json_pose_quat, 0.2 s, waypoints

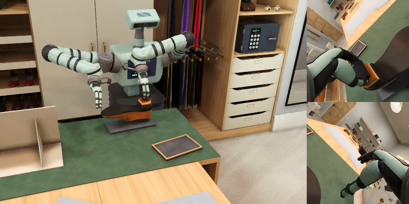R 489 -365 171, 41 -13 -90, 90 -12 43, 81, tips 13 -10 103, 18 88 105, 3 90 105. L 431 -118 170, 0 0 -100, -100 -2 0, 45, tips 11 -12 104, 17 -68 105, 3 -69 106. Base. Camera 1745 -621 785, -83 36 -42, 38 92 2
{"right": {"position": [0.489, -0.365, 0.171], "rotation": [0.186, 0.740, 0.636, 0.118], "gripper": 0.081, "thumb": [0.013, -0.010, 0.103], "index": [0.018, 0.088, 0.105], "middle": [0.003, 0.090, 0.105]}, "left": {"position": [0.431, -0.118, 0.170], "rotation": [0.003, 0.716, -0.699, 0.001], "gripper": 0.045, "thumb": [0.011, -0.012, 0.104], "index": [0.017, -0.068, 0.105], "middle": [0.003, -0.069, 0.106]}, "base": [0.000, 0.000, 0.000]}

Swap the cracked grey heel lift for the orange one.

{"right": {"thumb": [0.013, -0.010, 0.104], "index": [0.018, 0.089, 0.105]}, "left": {"position": [0.430, -0.119, 0.164], "rotation": [-0.007, 0.728, -0.686, 0.001], "gripper": 0.030, "thumb": [0.017, -0.052, 0.090], "index": [0.017, -0.041, 0.099], "middle": [0.004, -0.054, 0.103]}}
